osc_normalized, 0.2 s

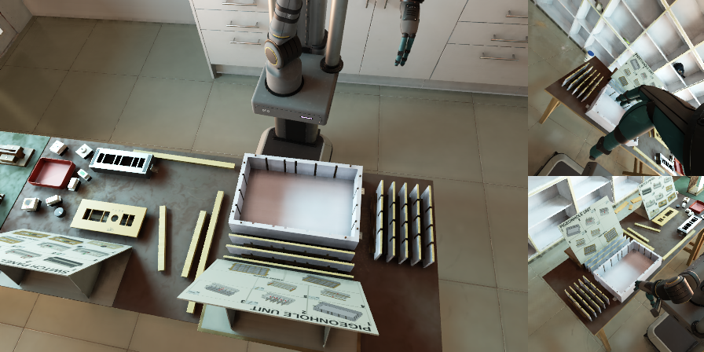R 155 361 401, 0 0 -100, 100 0 0, 81, tips 13 -10 103, 18 89 104, 3 90 105. Base. Camera 946 247 1079, -43 -19 -88, -27 96 -8

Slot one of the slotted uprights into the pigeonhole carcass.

[0.006, 0.007, -0.003, 0.000, 0.000, 0.000, -1.00, 0.000, 0.000, 0.000, 0.000, 0.000, 0.000, 0.000, 0.000, 0.000, 0.264, 0.179, 0.083]
